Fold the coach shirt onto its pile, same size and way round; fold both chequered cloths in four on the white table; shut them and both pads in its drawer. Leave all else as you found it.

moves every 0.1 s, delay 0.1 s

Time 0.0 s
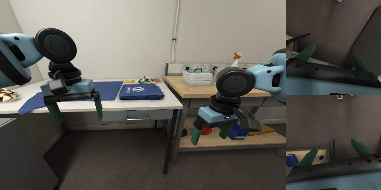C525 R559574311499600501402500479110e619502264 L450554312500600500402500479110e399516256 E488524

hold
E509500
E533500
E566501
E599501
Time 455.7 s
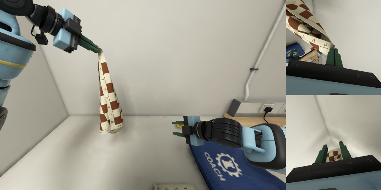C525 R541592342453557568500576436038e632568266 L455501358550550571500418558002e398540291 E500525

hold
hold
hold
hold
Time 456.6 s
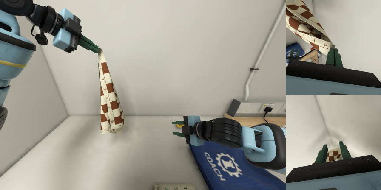C525 R541592342453557568500576436038e632568266 L455501358550550571500418558002e398540291 E500525

hold
hold
hold
hold
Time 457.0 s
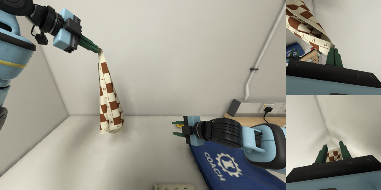C525 R541592342453557568500576436038e632568266 L455501358550550571500418558002e398540291 E500525

hold
hold
hold
hold
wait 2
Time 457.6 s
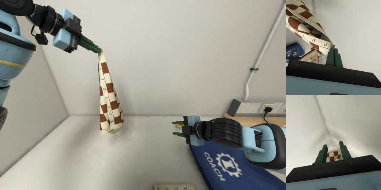C525 R541592342453557568500576436038e632568266 L455501358550550571500418558002e398540291 E500525

hold
hold
hold
R499500500499500501500 L501500500500499499500
R497500501498500503503 L501500501499497498500
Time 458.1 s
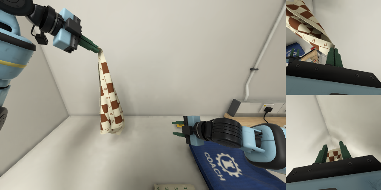C525 R541592342453557568500576435038e632568266 L455501358550549571499418558002e398540291 E500525

R496501501498500505500 L501499501498496496500
R495502501497500506500 L501499501497495494500
R493501501495500507500 L501499501496493493500
R492500501495500508500 L502499502496492492500
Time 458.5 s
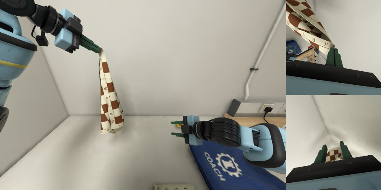C525 R539592342449556565494573432041e632569266 L455501358549549572490421560002e398541291 E500525

R492501501495500509500 L502498502496491491500
R492502501495500509500 L502499502495491491500
R491501502495499509500 L502499501495492491500
R492501502494499509503 L501499502495491491500
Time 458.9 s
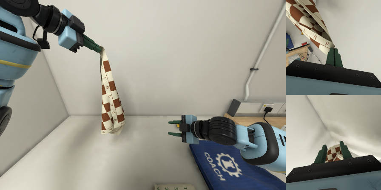C525 R535592343442554561485567427041e631570267 L456501359545548575472428563002e399541292 E500525

R492501502494500508500 L501499502495491491500
R492501502495500508500 L502499502495491491500
R491501501495500509500 L502499501496492491500
R492501501495500509500 L502499501496492491500
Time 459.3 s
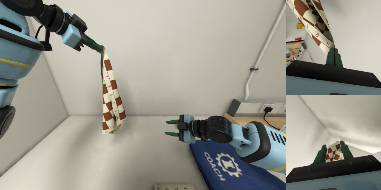C525 R531593344434550556476557421044e629573268 L457500360542548577453439563002e401540293 E500525

R492501501495500509500 L501499502495491491500
R492500502495500509500 L501499502495491491500
R492500502494500509500 L502499502495491491500
R492501502494499509500 L502499502495492491500
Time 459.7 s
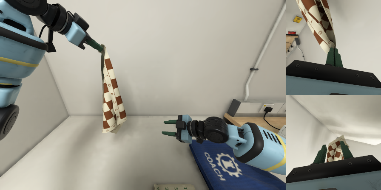C525 R528593345428546553470548418044e628574269 L457500361538548579439449561002e403540294 E500525

R492501501495500509500 L502499502495492491500e503496500
R492501502495500508503 L501499501495491491500
R492500501495500509500 L501499500496491491500
R492501501495500509500 L501500501496491491500
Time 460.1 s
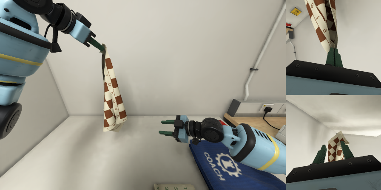C525 R524594346422539549464536414047e626578270 L458500362534549580424464554002e405539295 E500525

R492500502495500509500 L502499502495491491500
R492500502495500508500 L502498502495492491500
R492500502495499509500 L502499501495492491500
R492500502494499509500 L501500501495491491500
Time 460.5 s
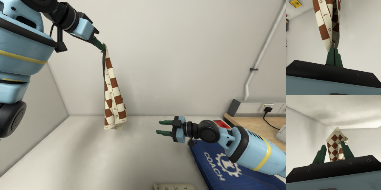C525 R521594347417532546460524411047e624581271 L459500362530551580414479546002e408538295 E500525

R493501502494500509500 L502499501496491491500
R492500501495500509503 L502500502496492491500
R492500502495500509500 L501500501495492491500
R493499502495500508500 L501499501495491491500
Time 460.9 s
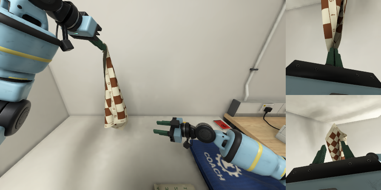C525 R518594347414525543458513410050e622584272 L459500363527553580408491537002e410537296 E500525

R494500502495500507500 L502499501496492492500
R495500501496500507500 L502500501496494494500
R495501501497500506500e496506500 L501500501497495495500
R496500501498500504500e497503501 L500499500498496496500
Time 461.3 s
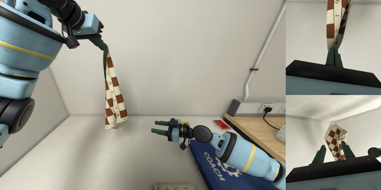C525 R516594348411519542458502409050e619589272 L460500363525555580404503527002e413536297 E500525

L500499500
hold
hold
hold
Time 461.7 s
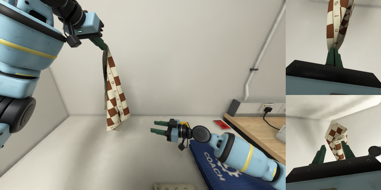C525 R515594348411517542458500409050e619590272 L460499363524555580403506525002e414535297 E500525

hold
hold
hold
hold
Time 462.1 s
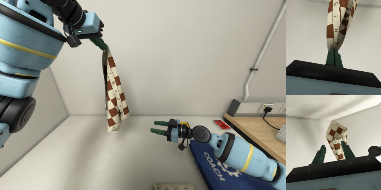C525 R515594348411517542458500409050e619590272 L460499363524555580403506525002e414535297 E500525

hold
hold
hold
hold
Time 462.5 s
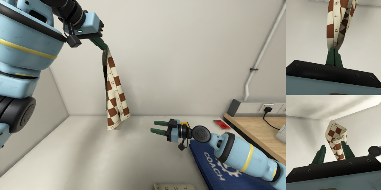C525 R515594348411517542458500409050e619590272 L460499363524555580403506525002e414535297 E500525

hold
hold
hold
hold
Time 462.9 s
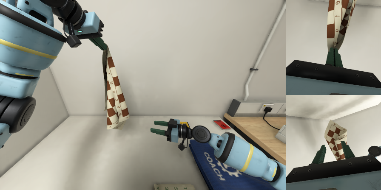C525 R515594348411517542457500409050e619590272 L460499363524555580403506525002e414535297 E500525

hold
hold
hold
hold
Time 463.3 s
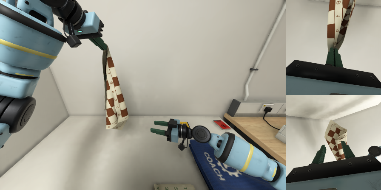C525 R515594348411517542457500409050e619590272 L460499363524555580403506525002e414535297 E500525

hold
hold
hold
hold
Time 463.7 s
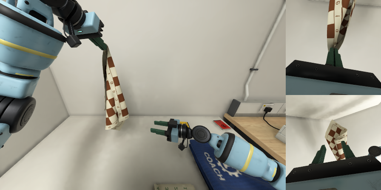C525 R515594348411517542457500409050e619590272 L460499363524555580403506525002e414535297 E500525

hold
hold
hold
hold
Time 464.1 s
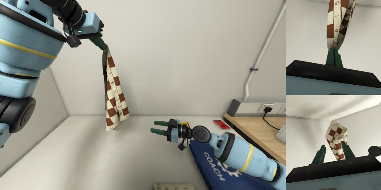C525 R515594348411517542458500409050e619590272 L460499363524555580403506525002e414535297 E500525

hold
hold
hold
hold
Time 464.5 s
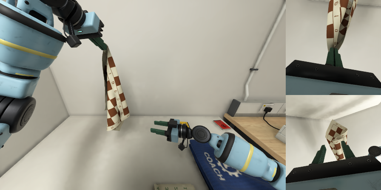C525 R515594348411517542458500409050e619590272 L460499363524555580403506525002e414535297 E500525

hold
hold
hold
hold
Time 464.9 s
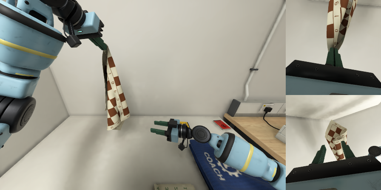C525 R515594348411517542458500409050e619590272 L460499363524555580403506525002e414535297 E500525

hold
hold
hold
hold
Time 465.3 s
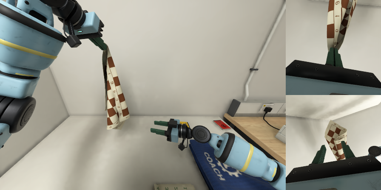C525 R515594348411517542458500409050e619590272 L460499363524555580403506525002e414535297 E500525

hold
hold
hold
hold
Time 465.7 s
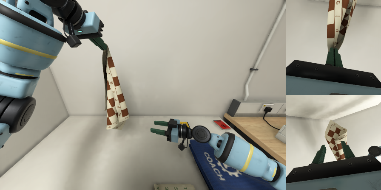C525 R515594348411517542458500409050e619590272 L460499363524555580403506525002e414535297 E500525

hold
hold
hold
hold
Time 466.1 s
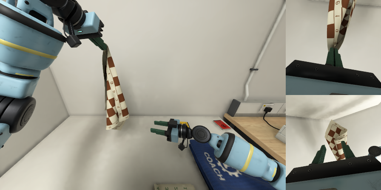C525 R515594348411517542458500409050e619590272 L460499363524555580403506525002e414535297 E500525

hold
hold
hold
hold
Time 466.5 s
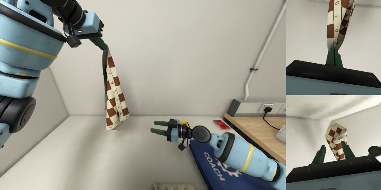C525 R515594348411517542458500409050e619590272 L460499363524555580403506525002e414535297 E500525

hold
hold
hold
hold
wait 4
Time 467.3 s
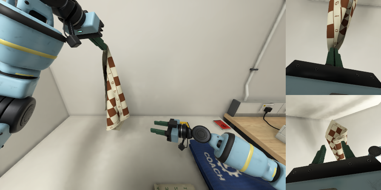C525 R515594348411517542458500409050e619590272 L460499363524555580403506525002e414535297 E500525

hold
hold
hold
hold
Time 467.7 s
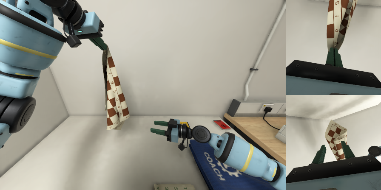C525 R515594348411517542458500409050e619590272 L460499363524555580403506525002e414535297 E500525

hold
hold
hold
hold
R499500499 L500500501500499498500
